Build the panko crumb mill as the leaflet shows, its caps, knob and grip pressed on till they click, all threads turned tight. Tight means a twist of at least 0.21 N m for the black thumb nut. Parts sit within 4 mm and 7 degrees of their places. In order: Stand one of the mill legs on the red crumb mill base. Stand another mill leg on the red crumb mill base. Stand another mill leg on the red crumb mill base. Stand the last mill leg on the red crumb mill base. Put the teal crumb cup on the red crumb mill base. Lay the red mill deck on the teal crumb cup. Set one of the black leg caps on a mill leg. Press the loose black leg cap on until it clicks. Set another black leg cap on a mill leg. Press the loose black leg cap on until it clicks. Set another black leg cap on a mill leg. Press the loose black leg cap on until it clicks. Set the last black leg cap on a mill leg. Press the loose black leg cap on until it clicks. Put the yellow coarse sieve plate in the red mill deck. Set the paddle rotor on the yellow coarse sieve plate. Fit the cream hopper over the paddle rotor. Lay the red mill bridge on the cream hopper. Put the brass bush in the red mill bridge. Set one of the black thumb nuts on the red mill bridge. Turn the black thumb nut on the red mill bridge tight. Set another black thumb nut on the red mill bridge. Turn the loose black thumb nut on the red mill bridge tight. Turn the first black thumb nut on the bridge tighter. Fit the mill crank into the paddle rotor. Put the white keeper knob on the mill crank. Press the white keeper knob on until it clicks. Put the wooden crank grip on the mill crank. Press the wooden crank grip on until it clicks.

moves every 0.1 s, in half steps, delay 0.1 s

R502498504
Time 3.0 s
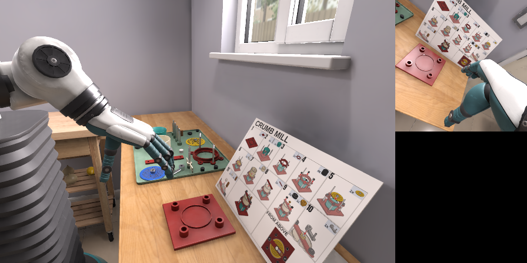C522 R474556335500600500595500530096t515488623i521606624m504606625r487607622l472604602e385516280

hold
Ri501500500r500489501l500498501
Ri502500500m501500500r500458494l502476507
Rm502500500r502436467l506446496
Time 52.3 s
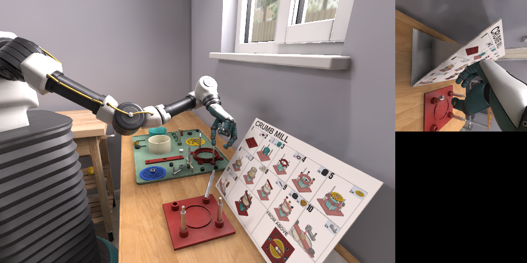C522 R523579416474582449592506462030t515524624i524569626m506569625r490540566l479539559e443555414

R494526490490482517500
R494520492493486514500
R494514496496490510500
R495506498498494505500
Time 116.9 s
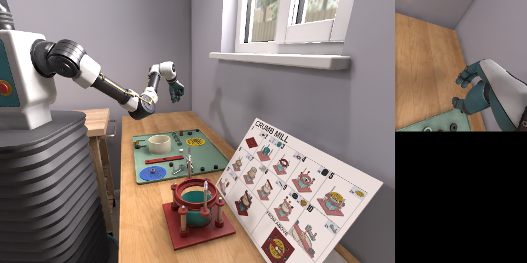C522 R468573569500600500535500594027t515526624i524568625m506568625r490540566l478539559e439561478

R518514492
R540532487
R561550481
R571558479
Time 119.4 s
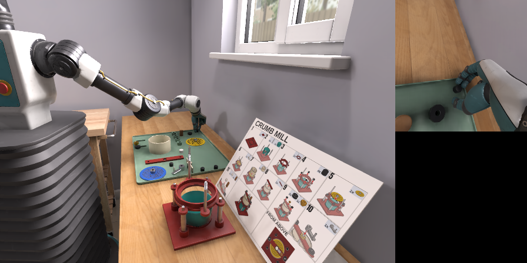C522 R502617556499600500535500594028t515526624i524569625m506569625r490540566l478539559e447560469

R487494475
R489496479
R494496492
R500498504
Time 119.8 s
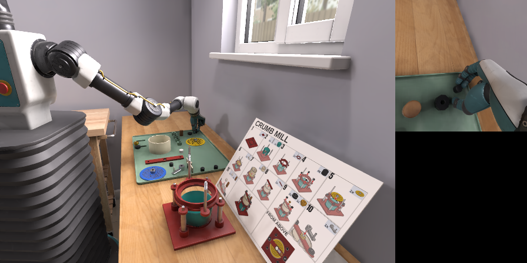C522 R500616552499600500535500594028t515526624i524569625m506569625r490540566l478539559e449561463

R499502509
R500508504
hold
hold
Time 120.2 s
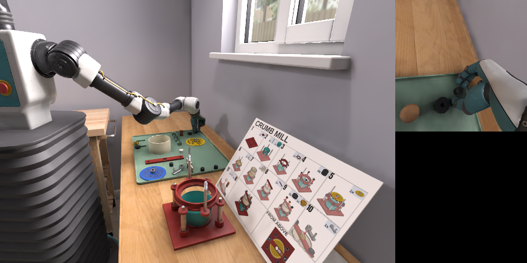C522 R501618554499600500535501594028t515526624i524568625m506568625r490540566l478539559e447561466

hold
R497496499501498497500t500505500i500495500m500495500
R500494500
Ri500495500m500495500
Rt500504500i500495500m500495500
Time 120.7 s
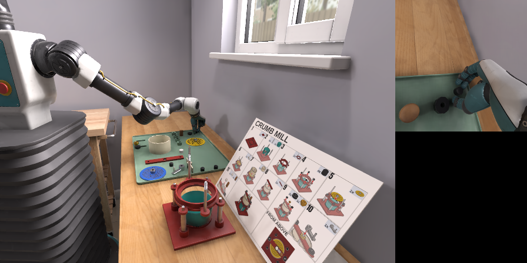C522 R501618554500600500534500594020t515530624i524564625m506564625r490540566l478539559e447561466

Rt500503500i500495500m500495500
Rt500504500i500495500m500495500
Rt500504500i500495500m500495500
Rt501503499i500499499m500499499
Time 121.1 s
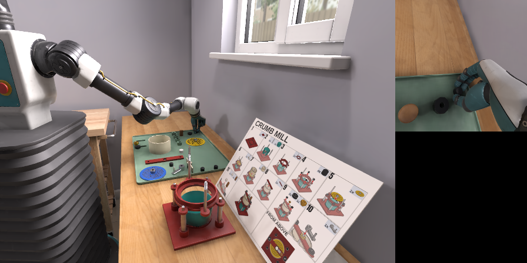C522 R501618554500600500534500594013t515532625i524560626m506560626r490540566l478539559e447561466

Rt501508497i499497498m500498498r500500498l501501498
R497494497t501509497m500498498r500500497
R497474497t501509498i499496499m500496499l501500497
R496452500i499495499r500500497l500500498
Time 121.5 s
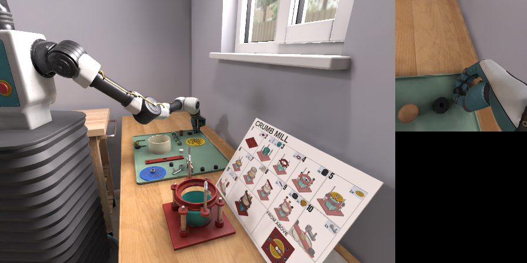C522 R501618554500600500534500594011t515534624i524560625m507559625r490540563l479540558e448561465

R490428502500498500500r500500497l500500498
R478416505500494500500t500508498m499496498l500500498
R454420515500486500500r500500497l500501498
R428434526500478500500
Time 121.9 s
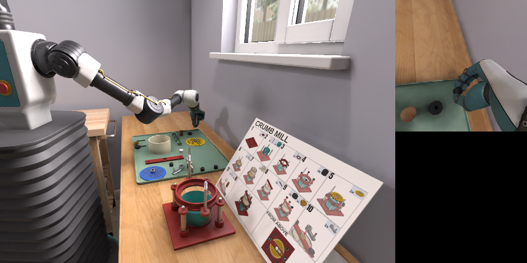C522 R498604555501600500532500595011t515534624i524560625m506559625r491540561l479540555e451558462

R414446534500472500500r499501497l500501498
R411450535500470500500
R409452536501470502500t501507498m500497499l500501498
R411454535501470502500t500505498i500496499m500498499r500502499
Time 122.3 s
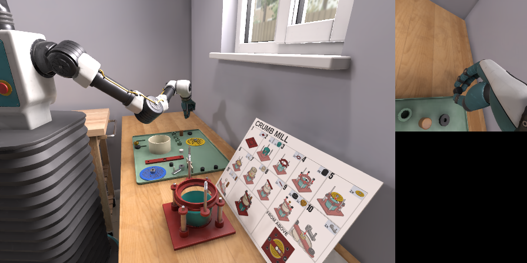C522 R481593562501600500513500599010t515534624i524560625m506559625r490541558l478541553e448560466

R413454534500472500500r500501500
R415456531500474500500l501499501
R430462525500478500500i499497499r500500501
R448470520500482500500
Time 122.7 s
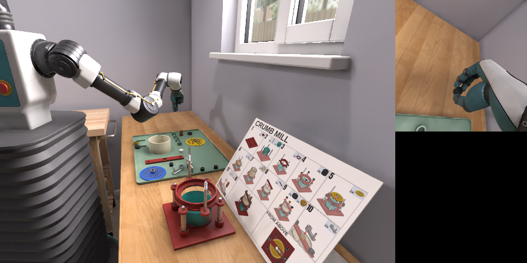C522 R464585569501600501493499600011t515533624i524559625m506559625r490542557l479541552e441561474

R472482510
hold
R497496497501500502500
hold
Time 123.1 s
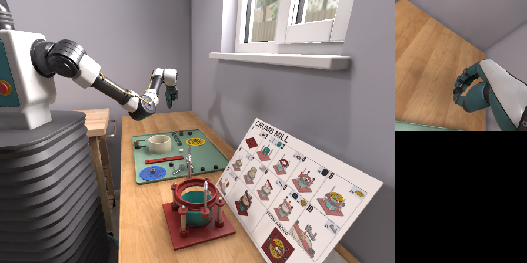C522 R459582571501600500487500599011t514533624i524559625m506559625r490542558l479541553e439561476

hold
B500500498
B500500493
B500501485
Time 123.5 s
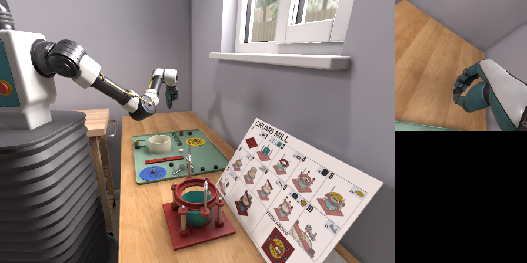C522 R459582571500600501488499599011t514533624i524559625m506559625r490542558l479541553e440561476

B501501476
B501501468
B501501460
B501501453
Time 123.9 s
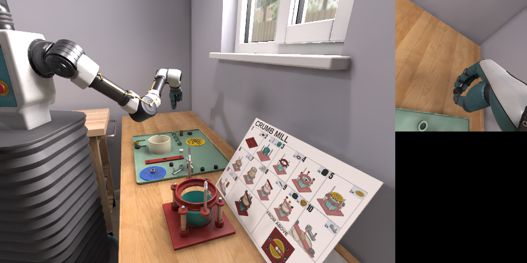C522 R470582562500600501496499600011t514533624i524559625m506559625r490542558l479541553e443561467

B501502447
B501502441
B501502436
R497496499 B501502431
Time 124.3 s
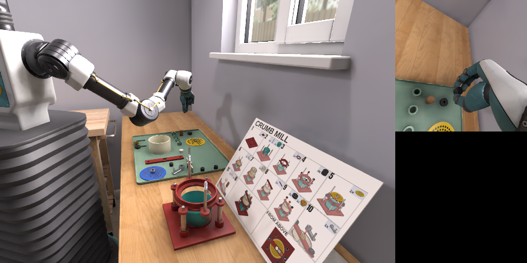C522 R490582539500600501513499599011t514533624i524559625m506559625r490542558l479541553e447561450

B501502426
B501502423
B501503421
B502503420
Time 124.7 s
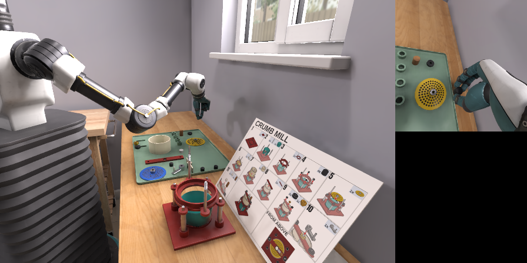C522 R510582504500600501535499594011t514533624i524559625m506559625r490542558l479541553e448561426

B502503418
B502502418
B501502419
B501502421
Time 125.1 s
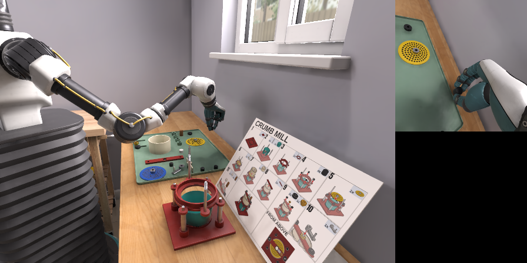C522 R521582462500600501557499582011t514533624i524559625m506559625r490542558l479541553e442561402

B501503424
B502503427
B502502431
B501502437
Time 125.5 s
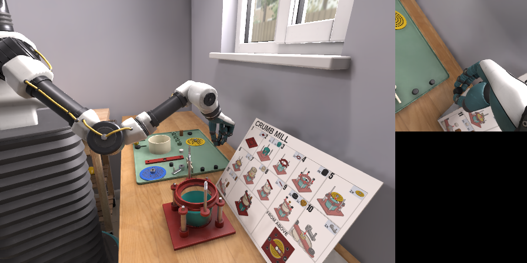C522 R523582422501600501574499567011t514533624i524559625m506559625r490542558l479541553e432561382

B501502443
B501502448
B501501455
B500501463
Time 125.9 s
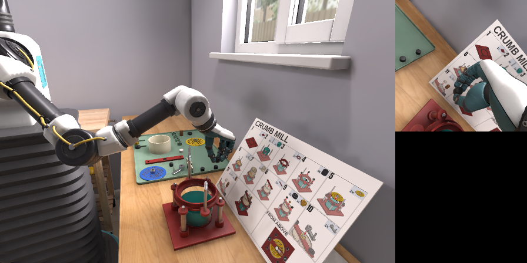C522 R518582393501600501585499553011t514533624i524559625m506559625r490542558l479541553e423561369

B500501470
B501501478
B501500486
Rt501506499i499496499m501499500 B500500494
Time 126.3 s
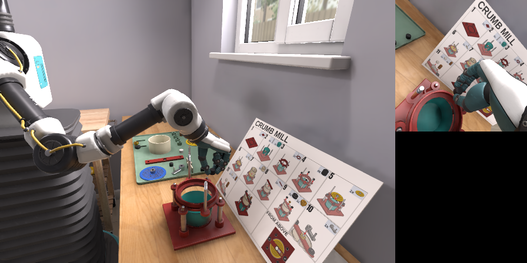C522 R514582378501600500589499546011t514533624i524559625m506559625r490542558l479541553e418561364

hold
hold
hold
hold
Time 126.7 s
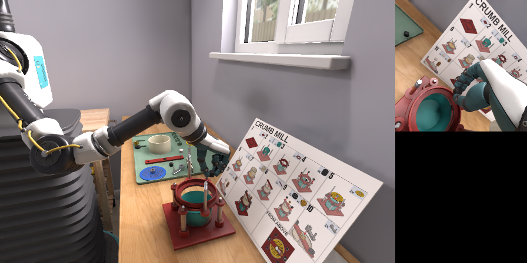C522 R513582378501600500589499545011t515533624i524559626m507559626r490542558l479541553e417561364

R504496488500492500500
R511496474500484500500
R517496458500476500500t501507498m499497499
R519500453499470498500
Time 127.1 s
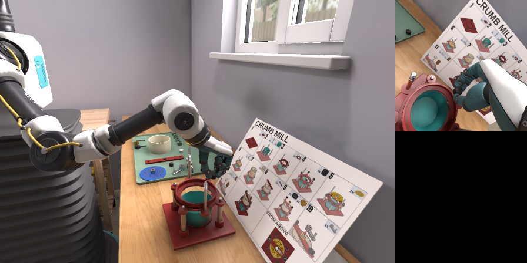C522 R516582373500600500584500554011t515533624i524559626m507559626r490542558l479541553e420557362

R519512453497472499500i499495498
R516522461497476499500t501508498r500501499l500501499
R507530480500486500500
R500532496m500497499r500501498
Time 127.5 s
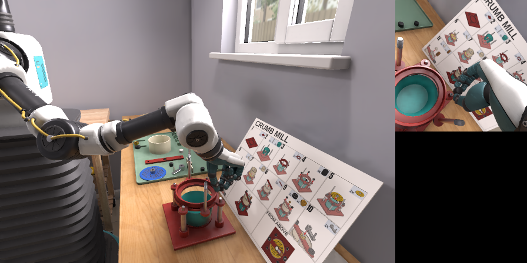C522 R520587365500600500574500567011t515533624i524559625m506559625r490543557l478541552e426550363

R496522502l500500499
hold
hold
hold
R494498500
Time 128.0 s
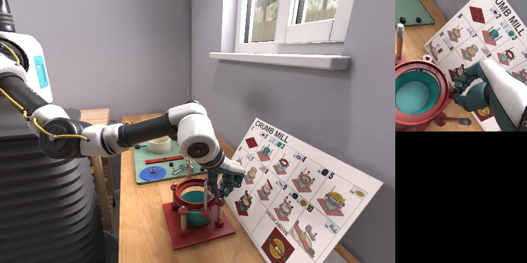C522 R520590365501600500574500567011t515533624i524559625m506559625r490543556l478541551e426550364

R494500500498498501500
R494502502
R497504503
R496506502
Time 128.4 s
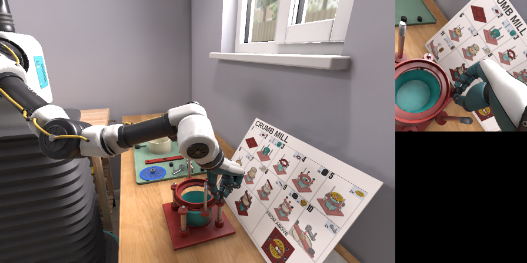C522 R519591365500600499573500568011t515533624i524559625m506559625r490543556l478541551e426551364

R496508502
R496508502
R496508502
hold
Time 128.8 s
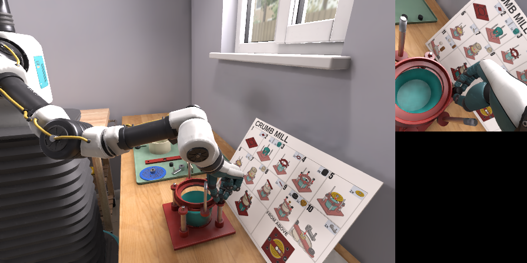C522 R519594365500600499573500568011t515533624i524559625m506559625r490543556l478541551e426551364

R496498502
hold
hold
Rt501506498i499496499m500498499
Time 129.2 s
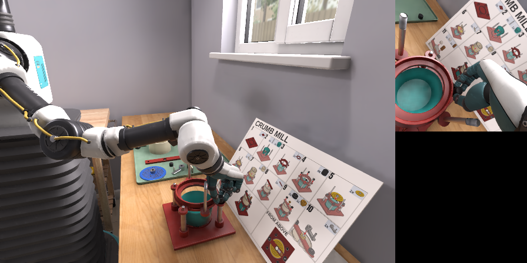C522 R519594365500600499573500568011t515533624i524559625m506559625r490543556l478541551e426551364

R498492501t500502500i500499500m500499500
R496484502t500499500i500501500m500501500
R496478502499500498500t500497500i500503500m500503500
R494474500500502496500t500497500i500504500m500504500
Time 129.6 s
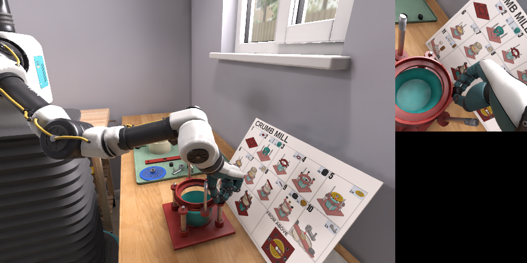C522 R519593365500600499573500568013t514532625i524560626m506560626r490543556l478541551e425551364

R492476501503500492500i500503500
R492482501m500503500r500498502l500499502
Rr500499504l500499503
R497496503r500497505
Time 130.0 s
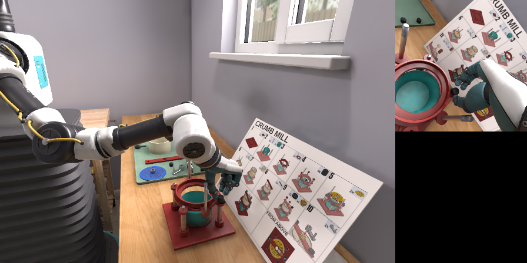C522 R518589364504600501573497568019t514530625i524564625m506564626r490542557l478541552e423552361

Rr500499506l501499505
Rr500500504
Rt501510500i497490500m498490500r500494504l502496503
Rl502496503
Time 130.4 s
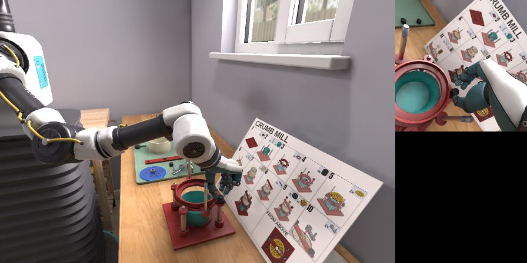C522 R519590365504600501573497568019t514530625i524564625m506564626r490541563l479539557e423552361

Ri498492500r500494502l502496503
Rr500497502
Rl501499501
hold
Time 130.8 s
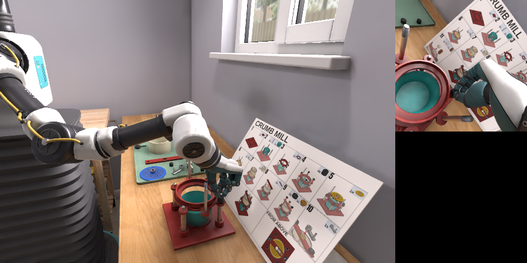C522 R519590365504600501573497568000t515539625i521555626m504554626r491533567l480535560e423552361

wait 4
R496500502502502499500
R496504502
R496510502
R496512502
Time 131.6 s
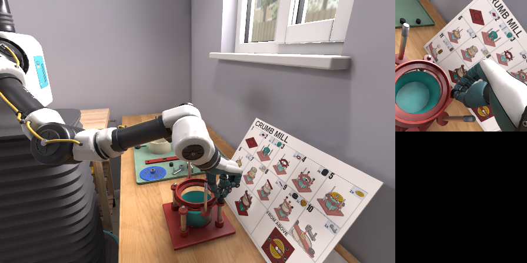C522 R519591365504600502574496567000t515539625i521554626m504554625r491533567l480535560e423553361

R496518502
R496524500500500500500i500501500m500502501
R495526498503500497500i500502500m500503501
R492528497508500492500t499500500i500504500m500505502
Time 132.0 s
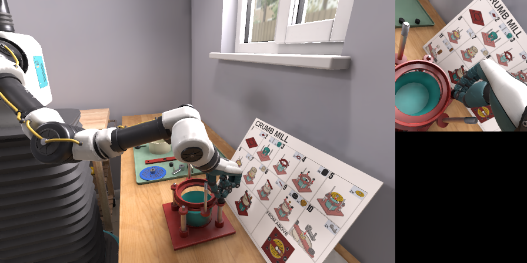C522 R519591365507600503574493567000t515539625i521553625m504553624r491533567l480535560e422553360

R492528497510500492500t499500499i500505500m500506502
R493526499510500494500i500504501m500506504
R494516500503500501500t499497500
R497504503495500509500t498496501i500498501m500504505
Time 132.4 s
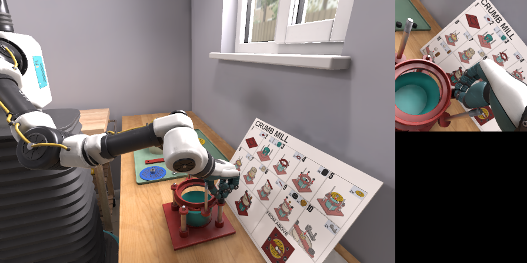C522 R518591364513599508573484566001t515540623i521557625m504556625r491533567l480535560e418554356

R499494507489500515500
R500484506487500516500t501501501i500496500m500498500
R498486505i500499499m500497497
hold
